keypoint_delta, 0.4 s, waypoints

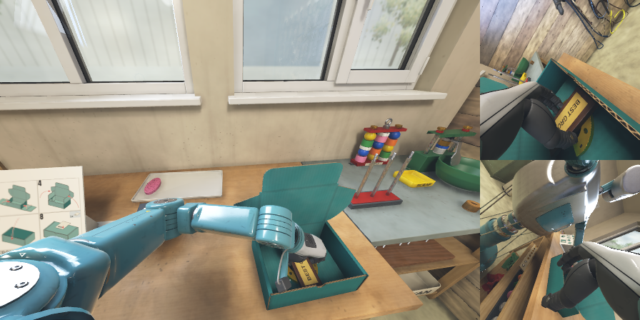R 389 376 60, -35 86 36, -93 -35 -9, 64, tips 15 7 125, 21 87 126, 4 86 126. L 172 467 250, -1 98 20, -99 2 -13, 50, tips 16 -11 124, 22 -76 125, 5 -76 126. Base. Head 32 30. Camera 495, 0 50 87, 100 0 0

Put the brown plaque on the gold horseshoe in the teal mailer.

R500500500504502500496498500t500500500i500500500m500500500 L500500500492501499507500501t500504500i500496500m500496500 E499500
